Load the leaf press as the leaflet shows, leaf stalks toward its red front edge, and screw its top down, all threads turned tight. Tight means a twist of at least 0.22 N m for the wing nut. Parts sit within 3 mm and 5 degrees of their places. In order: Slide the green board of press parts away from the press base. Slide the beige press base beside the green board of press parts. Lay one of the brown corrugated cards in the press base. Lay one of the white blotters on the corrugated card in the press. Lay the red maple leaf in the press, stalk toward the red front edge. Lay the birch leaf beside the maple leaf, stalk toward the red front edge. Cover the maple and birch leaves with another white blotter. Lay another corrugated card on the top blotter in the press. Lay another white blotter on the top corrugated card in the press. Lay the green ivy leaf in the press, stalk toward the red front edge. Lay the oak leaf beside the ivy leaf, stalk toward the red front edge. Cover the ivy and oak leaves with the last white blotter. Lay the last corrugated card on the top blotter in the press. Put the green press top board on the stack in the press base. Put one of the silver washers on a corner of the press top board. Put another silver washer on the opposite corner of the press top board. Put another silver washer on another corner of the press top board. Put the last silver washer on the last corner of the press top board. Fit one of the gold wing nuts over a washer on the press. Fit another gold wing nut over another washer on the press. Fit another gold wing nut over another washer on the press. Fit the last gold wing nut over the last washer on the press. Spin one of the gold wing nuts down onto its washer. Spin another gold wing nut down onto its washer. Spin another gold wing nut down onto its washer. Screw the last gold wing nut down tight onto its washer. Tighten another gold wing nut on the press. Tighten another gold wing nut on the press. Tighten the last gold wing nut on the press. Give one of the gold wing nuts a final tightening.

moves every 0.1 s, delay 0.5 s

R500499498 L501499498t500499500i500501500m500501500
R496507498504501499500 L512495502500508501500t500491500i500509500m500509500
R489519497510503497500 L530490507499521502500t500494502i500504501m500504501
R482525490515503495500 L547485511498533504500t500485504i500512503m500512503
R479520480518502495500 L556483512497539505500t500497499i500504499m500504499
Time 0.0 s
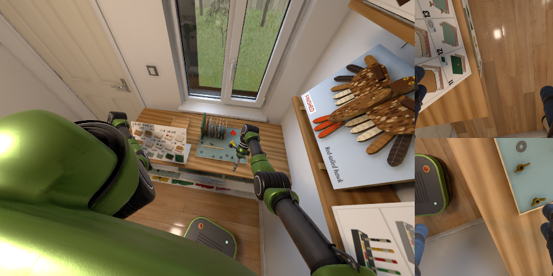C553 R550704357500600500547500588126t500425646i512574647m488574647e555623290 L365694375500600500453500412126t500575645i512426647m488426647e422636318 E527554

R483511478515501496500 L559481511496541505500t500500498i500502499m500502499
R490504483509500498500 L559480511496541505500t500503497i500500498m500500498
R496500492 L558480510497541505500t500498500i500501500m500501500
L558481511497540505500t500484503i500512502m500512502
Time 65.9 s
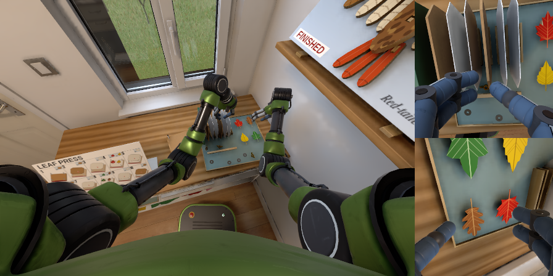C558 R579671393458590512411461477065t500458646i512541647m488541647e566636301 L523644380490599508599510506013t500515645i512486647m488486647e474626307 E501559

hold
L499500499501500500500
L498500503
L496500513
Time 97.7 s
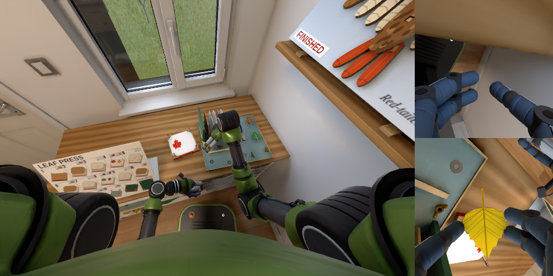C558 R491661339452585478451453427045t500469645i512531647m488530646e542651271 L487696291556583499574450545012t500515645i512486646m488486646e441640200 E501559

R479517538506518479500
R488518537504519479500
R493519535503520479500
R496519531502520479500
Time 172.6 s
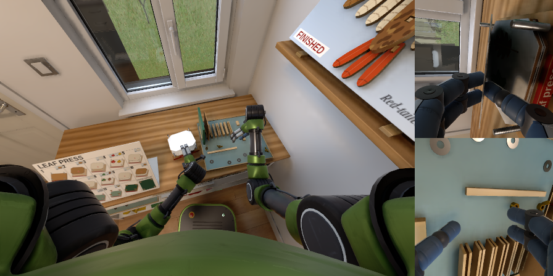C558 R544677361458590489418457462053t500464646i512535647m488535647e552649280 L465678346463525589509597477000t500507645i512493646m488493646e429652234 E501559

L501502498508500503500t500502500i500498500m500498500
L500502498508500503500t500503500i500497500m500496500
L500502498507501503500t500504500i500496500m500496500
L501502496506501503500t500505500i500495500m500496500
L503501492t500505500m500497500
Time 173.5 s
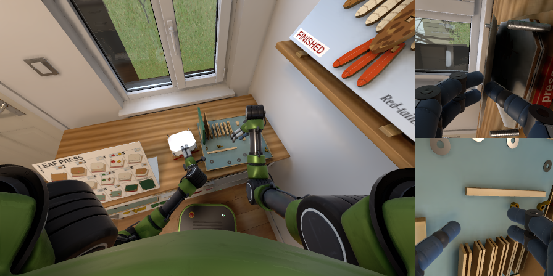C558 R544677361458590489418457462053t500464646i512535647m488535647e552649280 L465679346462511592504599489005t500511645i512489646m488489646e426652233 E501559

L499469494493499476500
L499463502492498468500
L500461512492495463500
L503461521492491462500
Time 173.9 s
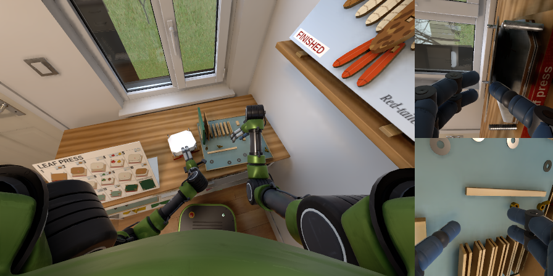C558 R544677361458590489418457462053t500464646i512535647m488535647e552649280 L467678342462509592504600491012t500515645i512486646m488486646e423651233 E501559

L507462529491487463500
L510462535489484465500
L514463541487482467500
L517463545484481470500
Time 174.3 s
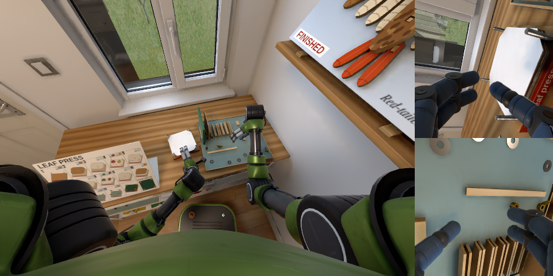C558 R544677361458590489418457462053t500464646i512535647m488535647e552649280 L467667341467530589537591482012t500515645i512486646m488486646e425650229 E501559

L522462548481479473500
L527461549478477477500
L535464549477474480500
L541471547476472484500
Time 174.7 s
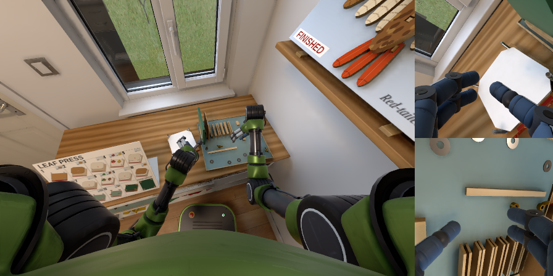C558 R544677361458590489418457462053t500464646i512535647m488535647e552649280 L470655351470554579573566482012t500515645i512486646m488486646e438654243 E501559

L544483543474472488500
L544496538472473491500
L538518531470475495500
L530534525470478497500
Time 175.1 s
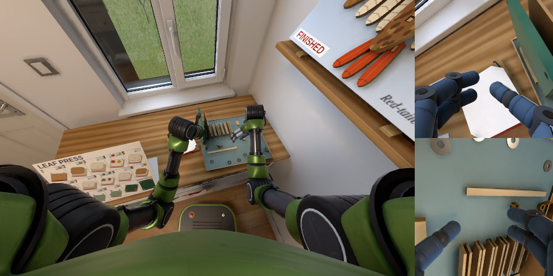C558 R544677361458590489418457462053t500464646i512535647m488535647e552649279 L477645365472576559590541490012t500515645i512486646m488486646e453649277 E501559

L518533515478485498500
L508520507488492499500
hold
hold
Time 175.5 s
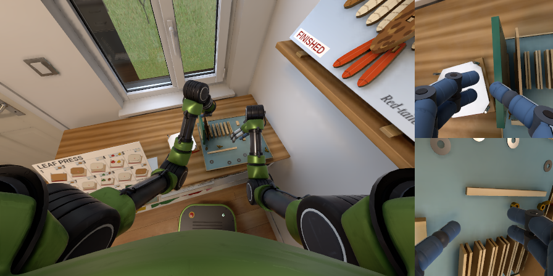C558 R543677361458590489418457462053t500464646i512535647m488535647e552649279 L492641379470593522595529510012t500515645i512486646m488486646e465634303 E501559

hold
hold
hold
L499500499
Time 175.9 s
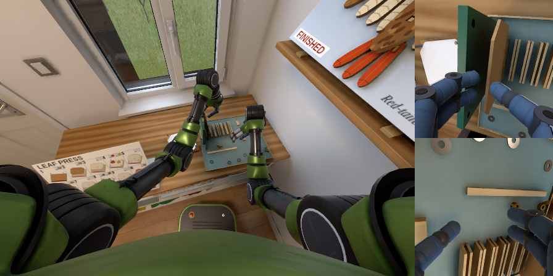C558 R543677360458590488418457462053t500464646i512535647m488535647e552649278 L498650383469595494593532518012t500515645i512486646m488486646e468626310 E501559

L499500499
hold
L499500499
hold
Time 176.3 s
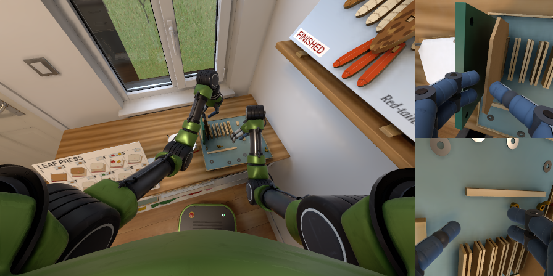C558 R543677360458590489418457462053t500464646i512535647m488535647e552649279 L498650383469595494593531518012t500515645i512486646m488486646e468627310 E501559

hold
L499506499
L499512499
L499517499500500499500
L499518499
L499513498
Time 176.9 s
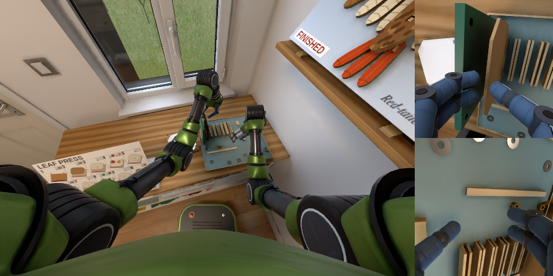C558 R543677360458590489418457462053t500464646i512535647m488535647e552649279 L498651383469595494593531518012t500515645i512486646m488486646e468627310 E501559

hold
Lm500500501
L499500499
Li500499501m500499501
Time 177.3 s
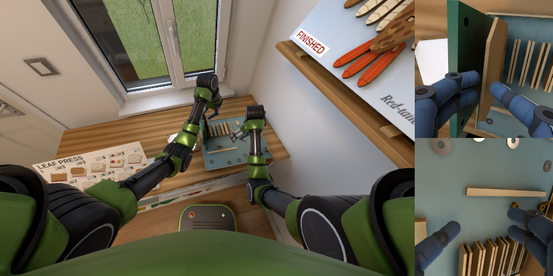C558 R543677360458590489418457462053t500464646i512535647m488535647e552649279 L498656383470595494593531518012t500515645i512486646m488486646e467628309 E501559

hold
Lt500496500i500504500m500505500
Li500505500
Li500505500m500506500
Lt500496501i500505500m500506500
Lt500496501i500505500m500506500
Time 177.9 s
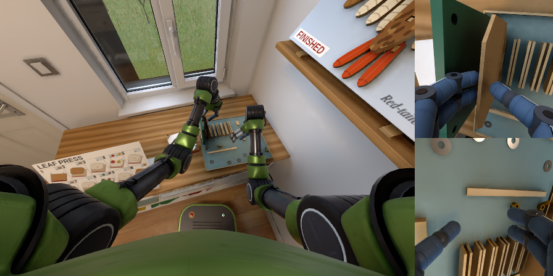C558 R543677360458590489418457462053t500464646i512535647m488535647e552649279 L498657383470595494593531518012t500515645i512486647m488486647e467629308 E501559

Lt500500499i500501500m500501500
Lt500496497i500503498m500504497
Lt500492496i500506497m500507496
Lt500489495i500507496m500508496
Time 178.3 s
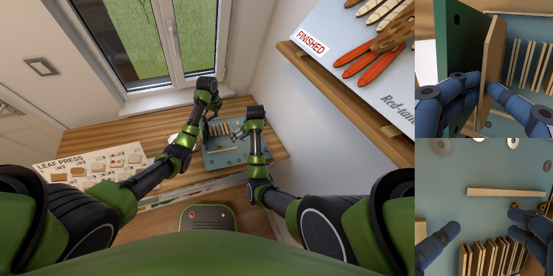C558 R543677360458590489418457462053t500464646i512535647m488535647e552649279 L498657383470595494593530518002t500511646i512492647m488492647e467629308 E501559

Lt500490496
Li500507497m500508497
hold
hold
hold
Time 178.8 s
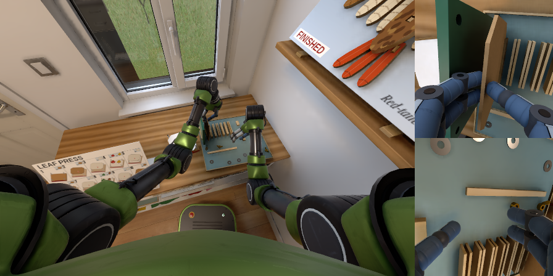C558 R543677360458590489418457462053t500464646i512535647m488535647e552649279 L498657383470595494593530518000t500510645i512493646m488493646e467629308 E501559

hold
L500498499
hold
hold
L499499498
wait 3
L499496499502500492500
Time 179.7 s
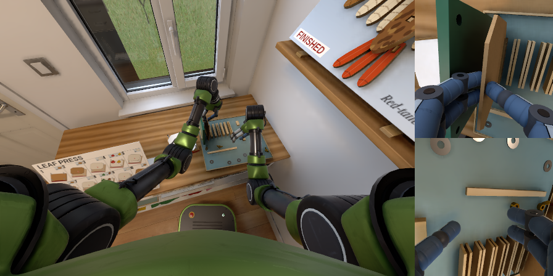C558 R543677360458590489418457462053t500464646i512535647m488535647e552649279 L498657383470595494594530518000t500510645i512493646m488493647e467629308 E501559

L498492499503500485500
L497485499504500482500
L497479499503500484500
L499471499503500486500
L501465499503500486500
L503457498508501488500
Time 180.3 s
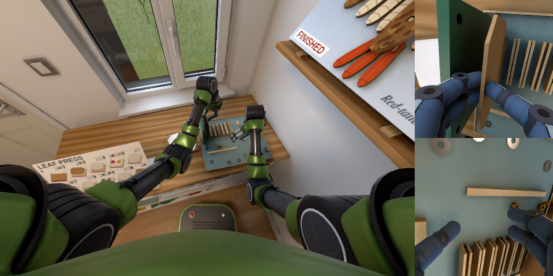C558 R543677360458590489418457462053t500464646i512535647m488535647e552649279 L498657383474596495595527519000t500510645i512493646m488493647e465630307 E501559

L504449497513502491500
L502438492521503498500
L499430487527503505500
L494427483531502510500
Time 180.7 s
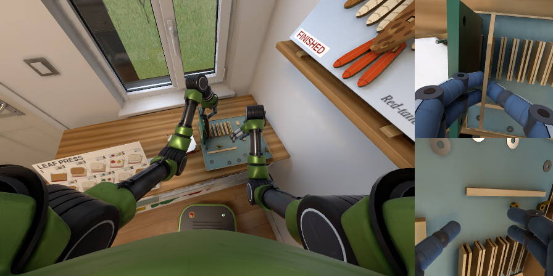C558 R544677360458590489418457462053t500464646i512535647m488535647e552649279 L498650383492600499598508519000t500510645i512493646m488493646e461632307 E501559

L490431481532501513500
L482444480531502516500
L475462479529503519500
L466489478524506523500
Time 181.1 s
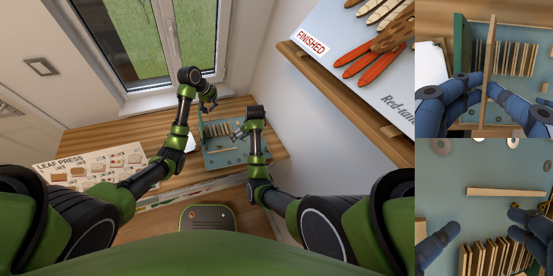C558 R544677360458590488418457462053t500464646i512535647m488535647e552649279 L499632383501599515598496517000t500510645i512493646m488494646e461632307 E501559

L460514476518508527500
L458536475511512530500
L460548474506515531500
L464555474502517531500
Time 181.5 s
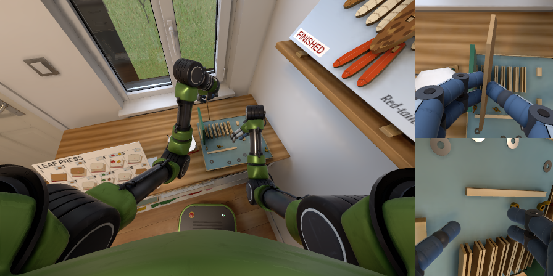C558 R543677361458590488418457462053t500464646i512535647m488535647e552649279 L494609377487583554599507514000t500510645i512493646m488494646e465634303 E501559

L468556474501518531500
L473555473500517531500
L478553471500517531500
L484549470500516532500
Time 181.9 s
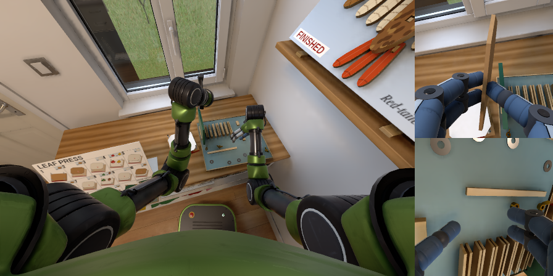C558 R543677361458590488418457462053t500464646i512535647m488535647e552649279 L480616370471565570593536505000t500510645i512493646m488494646e459645286 E501559

L487547470500516532500
L491546471499515532500
L492546471499515532500
L493546472498515532500
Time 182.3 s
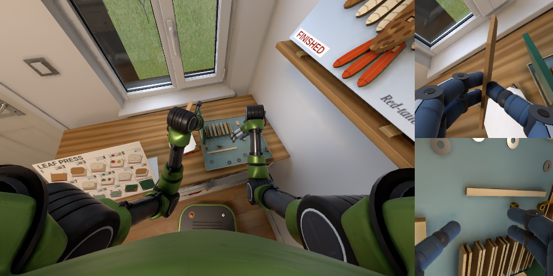C558 R544677361458590489418457462053t500464646i512535647m488535647e552649279 L471635362464553577574566489000t500510645i512493646m488494646e449653264 E501559

L494543473497515531500
L496531481498511522500
L498516489
hold
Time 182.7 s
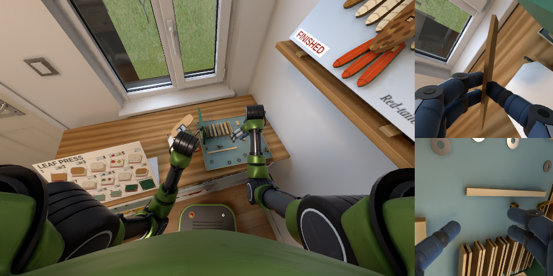C558 R543677361458590489418457462053t500464646i512535647m488535647e552649279 L467648354462541583546586479000t500510645i512493646m488494646e439654246 E501559

hold
L500500499
hold
hold
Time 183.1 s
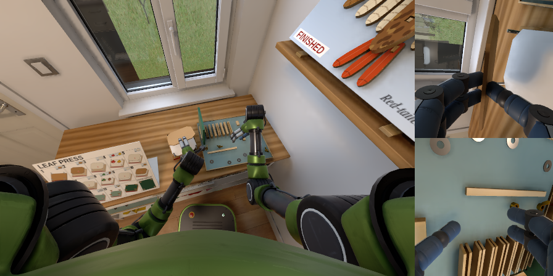C558 R544677361458590489418457462053t500464646i512535647m488535647e552649280 L465662346464530589512595473000t500510645i512493646m488494646e432653237 E501559

L499501501501500501500
L499503502502499502500
L499509503503499503500
L499514502504499502500i500505498m500508496
L499519501504500502500
L499521500504500501500
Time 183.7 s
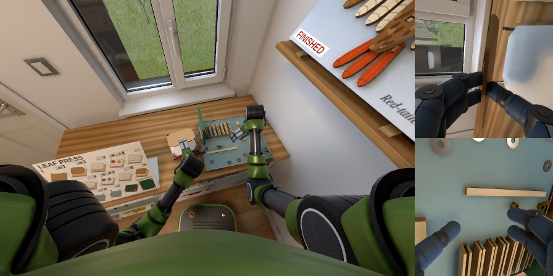C558 R544677361458590489418457462053t500464646i512535647m488535647e552649280 L465662346464530589512595472000t500510645i512493646m488494646e431653236 E501559

L500521500
L500520500502500501500
L500517499
L500514498500500500500
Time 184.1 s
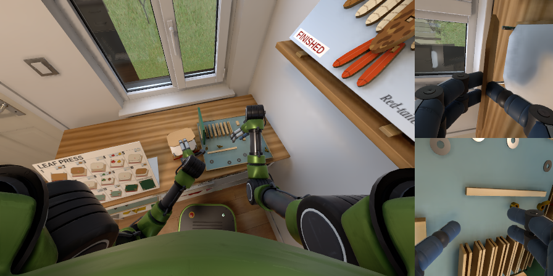C558 R543677361458590489418457462053t500464646i512535647m488535647e552649279 L465665347463526589509597476000t500510645i512493646m488494646e431653236 E501559

L500511498499500499500
L500510497498500499500
L500507498
hold
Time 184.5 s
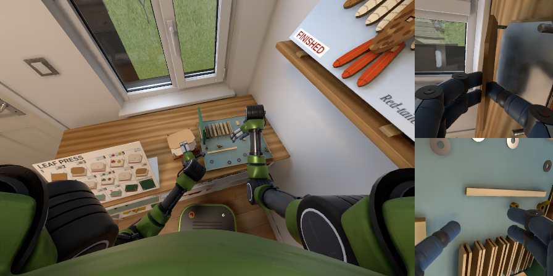C558 R544677361458590489418457462053t500464646i512535647m488535647e552649280 L465672347462523590508597479000t500510645i512493646m488494646e430652235 E501559

hold
hold
hold
hold
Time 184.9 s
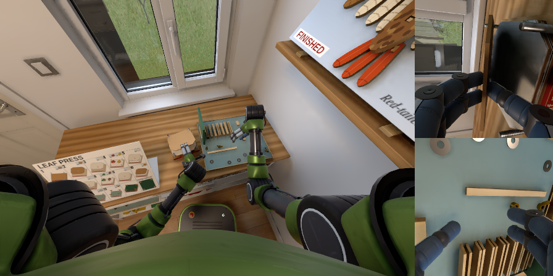C558 R544677361458590489418457462053t500464646i512535647m488535647e552649280 L465676347462524590508597478000t500510645i512493646m488494646e429652234 E501559

L500500499503500501500t500495498i500503499m500503499
L500501499505500502500t500499500i500501500m500501500
L500503498507500503500t500502500i500498500m500499500
L500502498508500503500t500503500i500497500m500497500
L500503498509500503500t500504500i500496500m500496500
L501502498508500503500t500508500i500491500m500490500
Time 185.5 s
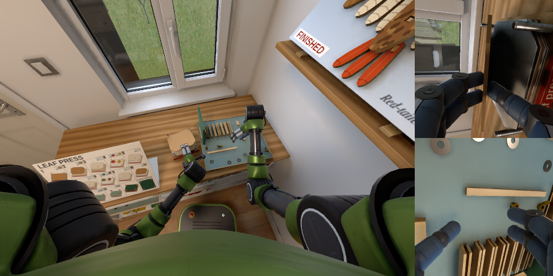C558 R544677361458590489418457462053t500464646i512535647m488535647e552649280 L465677347462524589509597477000t500510645i512493646m488494646e429652234 E501559

L502502495506501502500t500510500i500489500m500488500
L503500492
L505497486
L507493481500500499500
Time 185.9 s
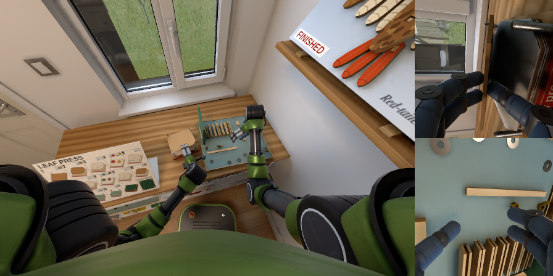C558 R544677361458590489418457462053t500464646i512535647m488535647e552649280 L465678347461515591505599486005t500513645i512490646m488491646e428652234 E501559

L505484481497499493500
L502475486494499484500
L499467494491498474500t500499500
L499463501489497467500
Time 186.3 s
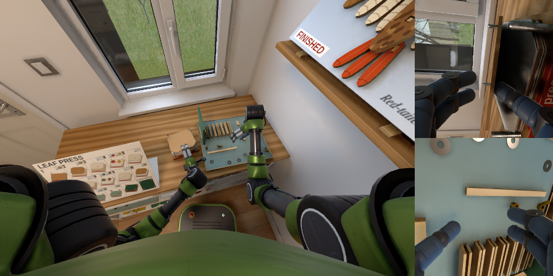C558 R544677361458590489418457462053t500464646i512535647m488535647e552649279 L466678345462509592503600491025t500523645i512480646m488480646e426651233 E501559

L501463510489494463500
L503465518489491462500
L504468526488488463500
L506470531486485465500
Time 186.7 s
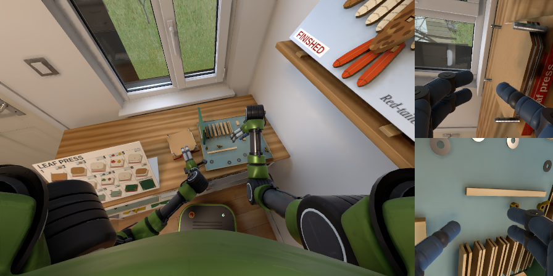C558 R544677361458590488418457462053t500464646i512535647m488535647e552649280 L467673340463517591514598487026t500523645i512480646m488479646e423651231 E501559

L507470536484484466500
L509469539481483468500
L512467541480481470500
L515466542478480472500
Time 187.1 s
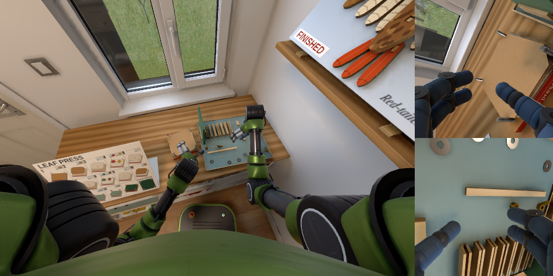C558 R544677361458590489418457462053t500464646i512535647m488535647e552649280 L467662343469544584553582477026t500522645i512479646m488479646e432652234 E501559

L519467542477478475500
L522470542476477476500
L526476540475476479500
L529485539473476480500
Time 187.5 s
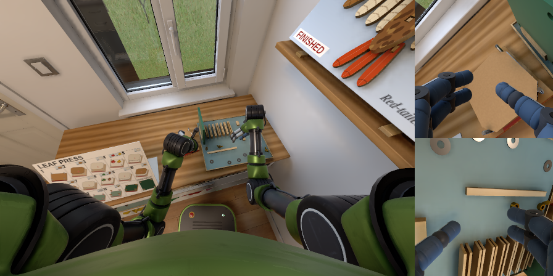C558 R543677361458590489418457462053t500464646i512535647m488535647e552649280 L470653355477570568584550478026t500522645i512479646m488479646e445654258 E501559

L531501537471477483500
L529515534471479486500
L521517523478486491500
L511511511488492495500
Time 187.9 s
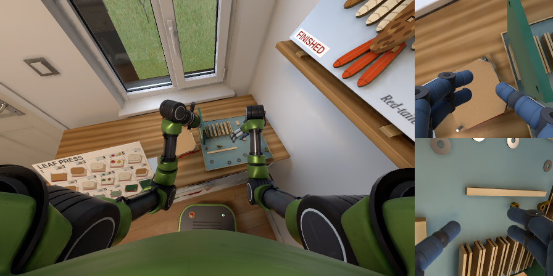C558 R543677361458590489418457462053t500464646i512535647m488535647e552649279 L478642370487592537599515495026t500522645i512479646m488479646e452646288 E501559

hold
hold
hold
hold
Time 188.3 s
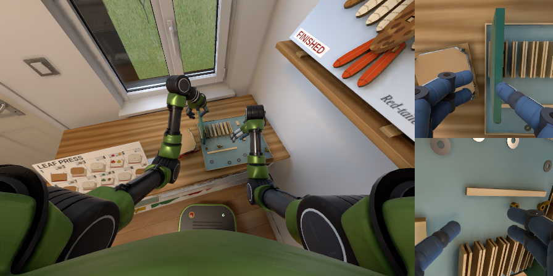C558 R543677360458590489418457462053t500464646i512535647m488535647e552649279 L488645381498600503599501517026t500522645i512479646m488479646e455635305 E501559

hold
hold
L500500500
hold
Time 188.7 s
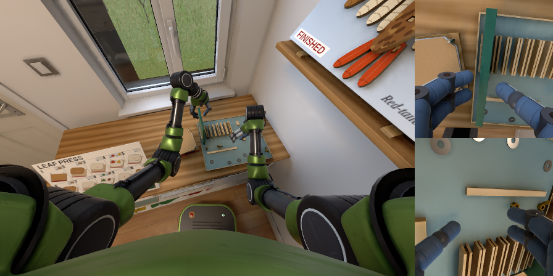C558 R543677360458590489418457462053t500464646i512535647m488535647e552649279 L489646382500600499598500520026t500522645i512479646m488479646e455634306 E501559

L500500499
L500500499
hold
hold
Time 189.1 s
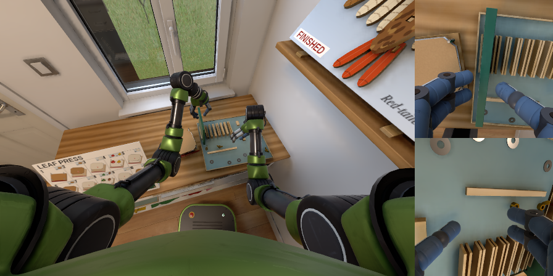C558 R543677360458590489418457462053t500464646i512535647m488535647e552649279 L489646382500600500598500519026t500522645i512479646m488479646e455634306 E501559

L500505499
L500511499
L500516498
L500516499501500500500
L500516499
L500516499
hold
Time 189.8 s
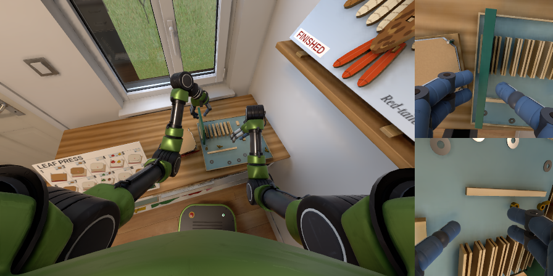C558 R543677360458590489418457462053t500464646i512535647m488535647e552649279 L489648382500600500598500519026t500522645i512479646m488479646e455634305 E501559

hold
L500501499
hold
hold
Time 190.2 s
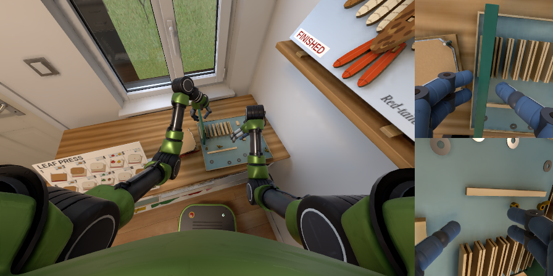C558 R543677360458590489418457462053t500464646i512535647m488535647e552649279 L489654382500600500598500519026t500522645i512479646m488479646e455636303 E501559

L499499499
hold
hold
L499498498
